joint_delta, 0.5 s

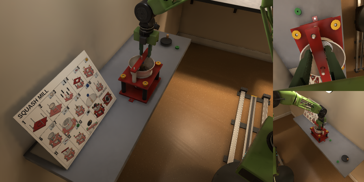R joints -10 27 101 0 52 83, 800 123 181, 0 0 -100, -96 -28 0, 32. Torso joints 549. Base. Camera 247 839 855, 45 -53 -72, -76 -66 1

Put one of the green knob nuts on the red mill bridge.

R500494491500515500506
